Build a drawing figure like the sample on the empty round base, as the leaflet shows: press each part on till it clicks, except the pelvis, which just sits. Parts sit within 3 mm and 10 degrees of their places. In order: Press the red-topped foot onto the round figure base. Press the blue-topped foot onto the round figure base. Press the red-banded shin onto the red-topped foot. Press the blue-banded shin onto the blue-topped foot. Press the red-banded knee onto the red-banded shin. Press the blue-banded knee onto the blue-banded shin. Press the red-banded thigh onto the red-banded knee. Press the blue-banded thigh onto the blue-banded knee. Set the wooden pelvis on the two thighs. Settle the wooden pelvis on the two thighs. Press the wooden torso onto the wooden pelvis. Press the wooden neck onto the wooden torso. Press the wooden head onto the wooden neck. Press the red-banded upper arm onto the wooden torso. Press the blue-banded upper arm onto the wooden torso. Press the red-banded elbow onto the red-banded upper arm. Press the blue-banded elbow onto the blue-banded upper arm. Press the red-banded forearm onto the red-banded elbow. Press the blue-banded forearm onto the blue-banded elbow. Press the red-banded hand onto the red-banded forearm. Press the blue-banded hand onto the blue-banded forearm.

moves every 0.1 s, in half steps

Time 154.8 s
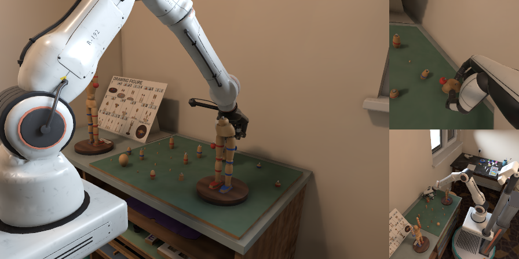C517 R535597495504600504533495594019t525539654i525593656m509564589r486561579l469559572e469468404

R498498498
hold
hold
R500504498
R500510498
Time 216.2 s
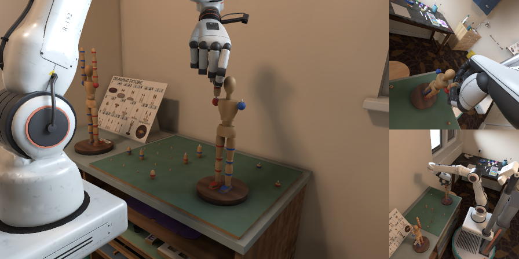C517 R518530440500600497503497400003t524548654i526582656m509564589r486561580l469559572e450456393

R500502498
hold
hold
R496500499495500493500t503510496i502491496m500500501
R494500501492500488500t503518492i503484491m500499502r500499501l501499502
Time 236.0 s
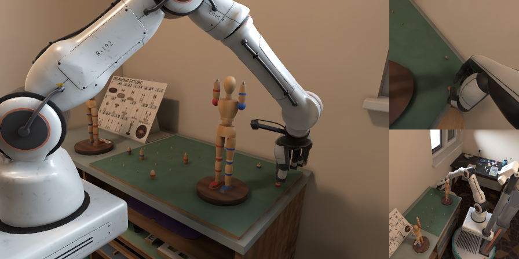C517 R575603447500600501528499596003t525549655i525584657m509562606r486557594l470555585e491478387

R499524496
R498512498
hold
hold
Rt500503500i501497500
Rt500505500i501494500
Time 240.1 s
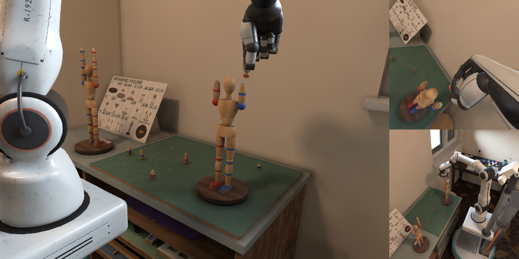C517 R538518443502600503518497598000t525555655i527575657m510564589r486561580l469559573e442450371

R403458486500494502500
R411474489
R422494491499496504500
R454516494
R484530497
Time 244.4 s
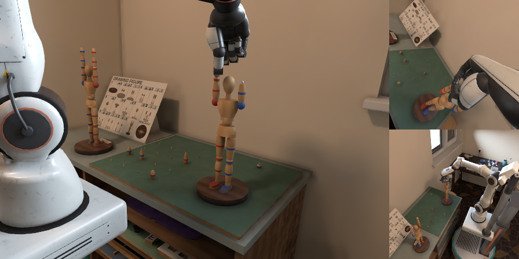C517 R520523441506600503515496599000t524556654i527575657m509564589r486561580l469559573e423450363

R503514496500500502500t501507497i501493497
R503508496501500504500t500499500i500501500
R503504496501500504500t500499500
R502502498501500504500t500498500i500503500
Rt500497500i499503500
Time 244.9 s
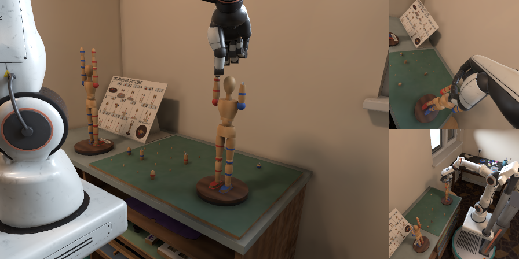C517 R520523441503600504515496599000t524554654i527577657m509564589r486561580l469559573e425450364

R500494500t500493500i499508500m500499503r500499502l500499502
R500474500500502500500t500495500m500499508r500498506l501498505
R507458505500506500500t500498500m500497510r500498505l500498504
R527468523500518500500m499499510r500496506l501498507
R546492542500530500500m499500503r500497505
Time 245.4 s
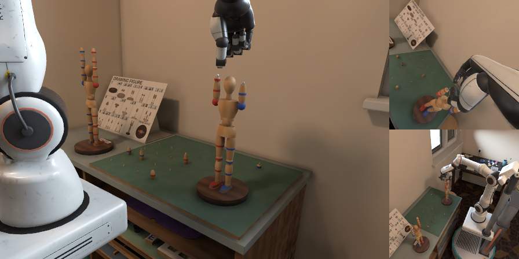C517 R522517442503600504519495598003t524549654i526585657m509561598r486559585l469557577e426450364

R556512552500536500500m500500503r500498505l501499506
R558520552500536500500m500500503l501500503
R558524554500536498500r500500503l501500502
R558526554501538496500m500501503r500501502
R556526552501538496500r500501502l500500501
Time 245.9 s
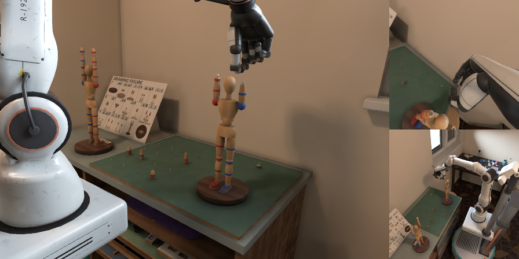C517 R537521456501600502550498586003t524549654i526585657m509561603r486556592l470556584e437450371

R556524552503536496500
R558526552503536496500
R558528552501536496500
R554532552501536496500
R551540549501536496500
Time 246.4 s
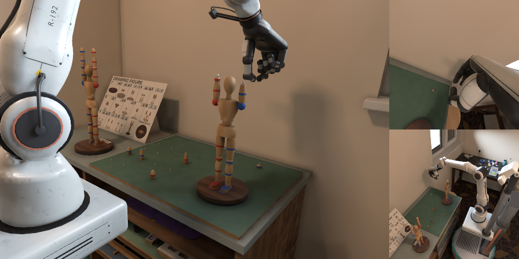C517 R554529470501600501577498564003t524549654i526585657m509562605r486557593l470556585e451454383

R546550542500536498500
R540558537500538498500
R532568528501538496500
R523574520501536496500
R514578513500536498500
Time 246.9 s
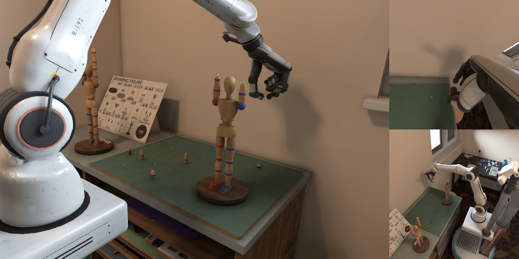C517 R566547481501600500595499530003t524549654i526585657m509562605r486557593l470556585e461461396

R507582505500536498500
R502584500500536498500
R500584498498536498500
R500584498498536500500
R498584500500538500500
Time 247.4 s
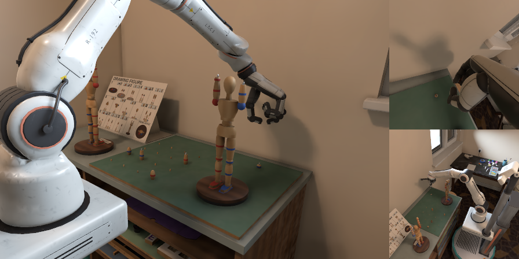C517 R567570482501600500600499496003t524549654i526585657m509562605r486557593l470556585e467469407

R498584498500538500500
R498582498498536500500
R498582498498536500500
R500578498500532500500
R498564498500522500500
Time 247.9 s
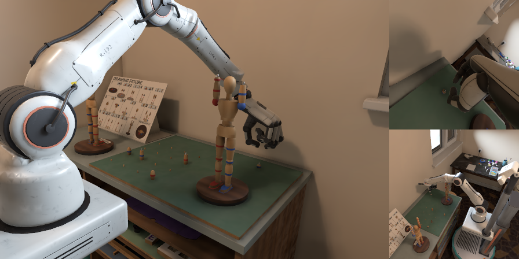C517 R567590482500600500593500464003t524549654i526585657m509562605r486557593l470556585e474482419

R498548498500510500500
R498522498
R500506498
hold
hold
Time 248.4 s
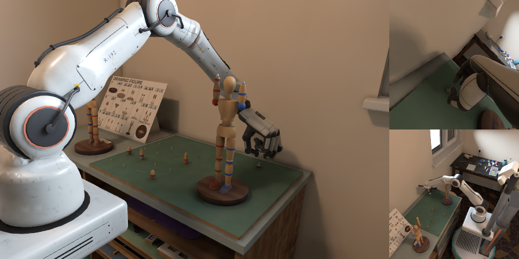C517 R567599482500600500591500458003t524549654i526585657m509562605r486557593l470556585e476486421

R496514497
R496528497
R496532497
R498524500
R498512500
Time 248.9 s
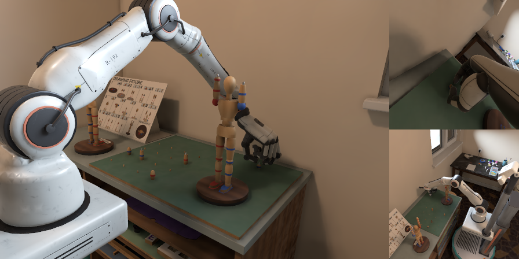C517 R566606482500600500591500458003t524549654i526585657m509562605r486557593l470556585e477488423

hold
R500498498
Rt500502501i500497500
Rt500504500i500495500
Rt500504500i500495500
Rt500504500i500495500
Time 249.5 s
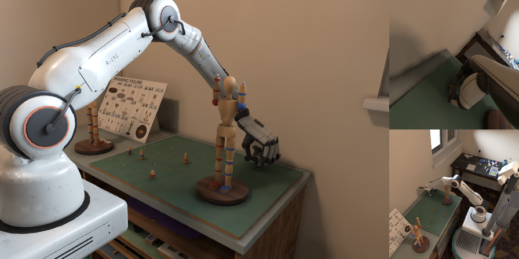C517 R567606482500600500591500458000t524552654i526581657m509562605r486557593l470556585e477489423

Ri501495500
Rt501503500i501495500
Rt500504500i500495500
Rt500504500
Rt500501499i500497498l500500499
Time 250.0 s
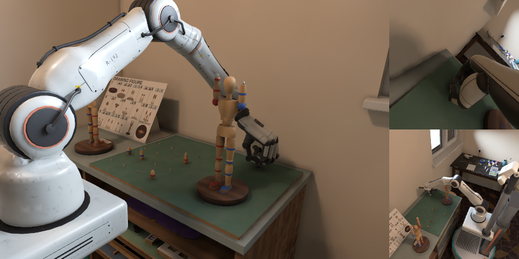C517 R567606482500600501591500458000t524556655i526576658m509562605r486557593l470556585e477489423

Rt501502497i501496496m500500497r500501497l500500497
Ri501496497m500500496r500500496l501500496
R498494498t501505498i501495498m500500495r500500496l501501496
R498484498t501507498m500500495r500500496l501501496
R500476500i501495498m500500496r500500496l500501497
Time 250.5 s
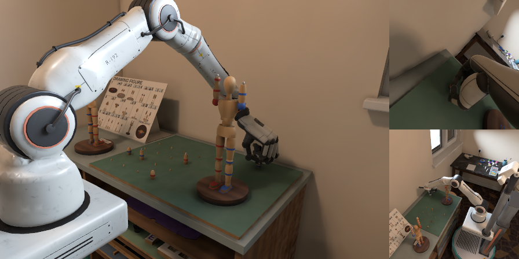C517 R566606482500600500591500458000t524555655i527575657m509562600r486557589l470556580e477488422

R500470500t501508497i501494497m500500496r499501496l500501497
R498468498t501508496i501493496m500500496r499501496l500501497
R498470498i501492496m500500496l500501497
R498484498t501509496m500501496r500501497l500501497
hold
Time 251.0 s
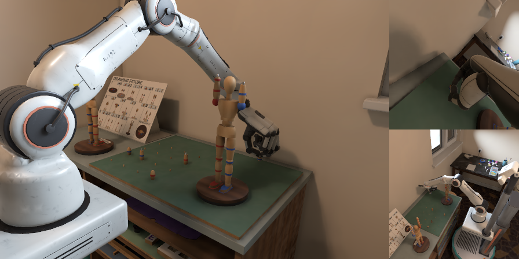C517 R566598482500600501591500458000t524555655i526575657m510562593r486558583l469558575e475485421

Rm500501497r500502498l500501498
hold
Rt502509495m500501498r500502498
hold
R500484500500504498500
R500462500500508498500
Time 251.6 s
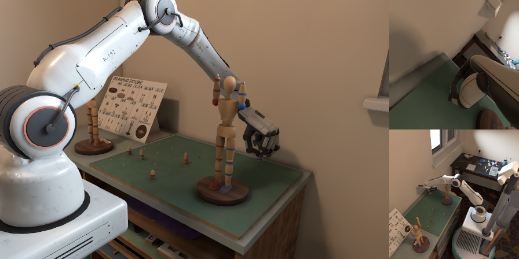C517 R567597482501600500590500457000t524556655i526575657m510564589r486561580l469559573e475485421

R497436495500514500500
R494414489500522502500
R491402482500528502500
R486396475498530500500
R478402464498530500500
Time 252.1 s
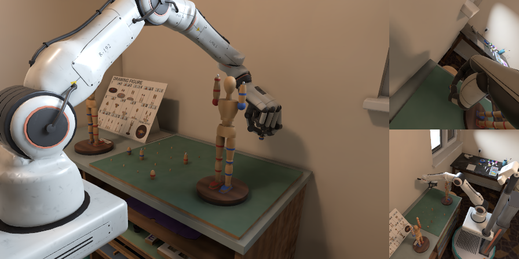C517 R564574478501600501579500439000t524556655i526575657m510564589r486561580l469559573e472479418

R471406453498532502500
R469410444498532502500
R466418437498532502500
R461422433497532504500
R461424431497532504500
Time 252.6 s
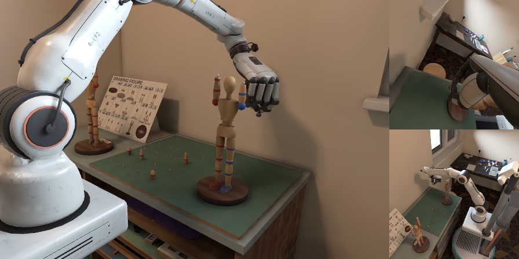C517 R555551464502600501557500418000t524556655i526575657m510564589r486561580l469559573e465469409

R461424431497532504500
R461422431495532503500
R459422430495532503500
R461426431496532501500
R461424429496532501500
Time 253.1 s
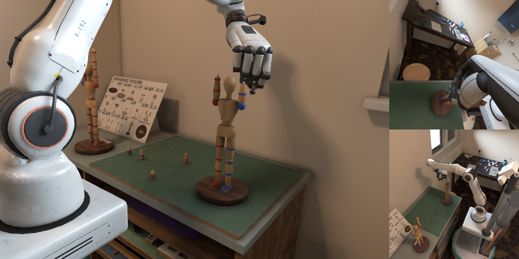C517 R544529445502600501530500405000t524556655i526575657m510564589r486561580l469559573e459461398

R461424431497532504500
R461434433497530504500
R462450435495530503500
R472480451495522503500
R488516476497510504500
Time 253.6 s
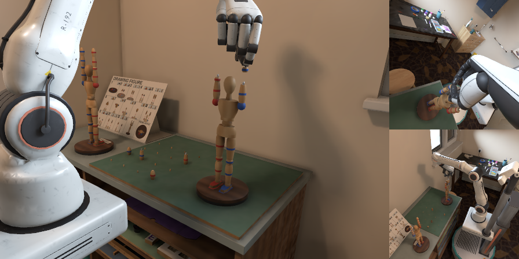C517 R534514429502600501505500400000t524556655i526575658m510564589r486561580l469559573e453456389

R497528493497504504500
R500518498
hold
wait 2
R498498498
hold
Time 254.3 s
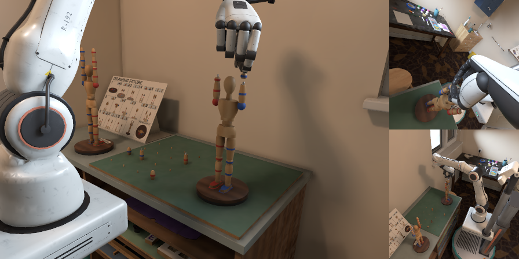C517 R534518429500600499503499400000t524556655i526575658m510564589r486561580l469559573e454456390

R497496495
hold
R498498498
hold
hold
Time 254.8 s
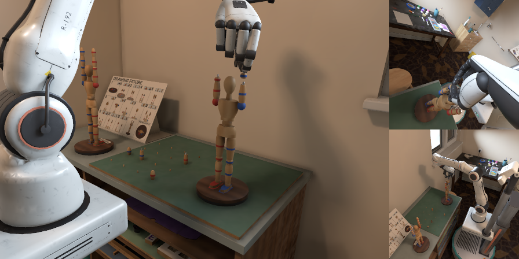C517 R534518428500600499503499400000t524556655i526575658m510564589r486561580l469559573e454456390

R502502500498500502500
R502506502495500503500
R502506502495500503500
R500506500
R498506498
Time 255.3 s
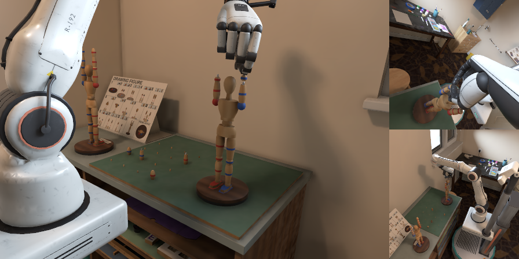C517 R534520429498600497503497400000t524556655i526575658m510564589r486561580l469559573e456457392

R498506498
R498506498
R498506498
hold
hold
hold
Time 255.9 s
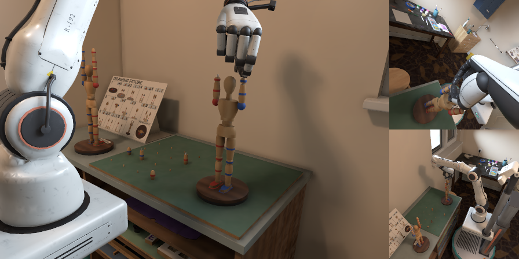C517 R534521429498600497503497400000t524556655i526575658m510564589r486561580l469559573e456457392

R501500496504500503500t502515491i503487492m500499502r499500501l501500501
R501500496505500505500t504523486i505479486
R501502496503500505500t504526483i505476483m500500501
R500506498t503523486i503479486m500501499r500501499l500500499
R500510498t503521487i504480487m500501498r500501498
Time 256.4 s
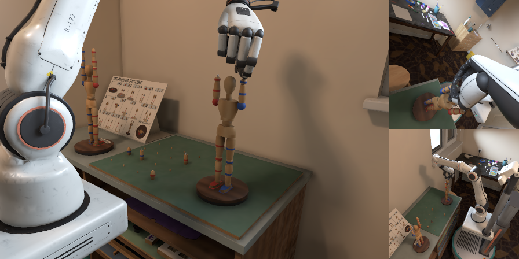C517 R534522429495600499503499400000t524556655i526575658m510563591r485561581l469559573e456457391

R498512498t503517490i503484490m500501498
R496516499t504519489i504482489
R496518499t503522487i503480487
R498518502t503524486i503477486
Rt504526485i505475483
